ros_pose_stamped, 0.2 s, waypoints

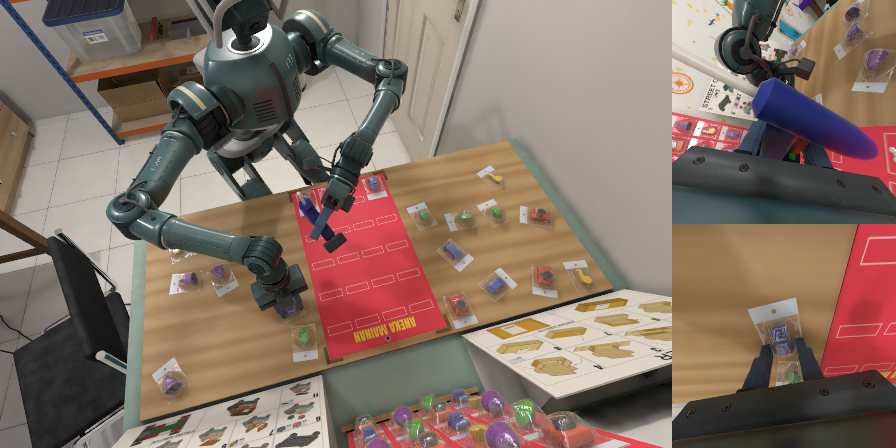R 536 -402 867, 23 -8 -97, 40 92 1, 33. L 502 -260 997, 17 -91 -37, -39 28 -88, 44. Base. Camera 804 -491 1661, -37 36 -86, 76 65 -5
right_pose: {position: {x: 0.5361, y: -0.4019, z: 0.8673}, orientation: {x: 0.202, y: 0.972, z: -0.018, w: 0.122}}
right_gripper: {position: 0.0332}
left_pose: {position: {x: 0.5017, y: -0.2599, z: 0.9967}, orientation: {x: 0.214, y: -0.800, z: 0.559, w: 0.043}}
left_gripper: {position: 0.0435}
base: {forward: 0.0000, left: 0.0000, turn_left: 0.000}

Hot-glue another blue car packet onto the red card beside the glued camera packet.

right_gripper: {position: 0.0299}
left_pose: {position: {x: 0.5025, y: -0.2595, z: 0.9968}, orientation: {x: 0.215, y: -0.800, z: 0.559, w: 0.043}}
left_gripper: {position: 0.0408}
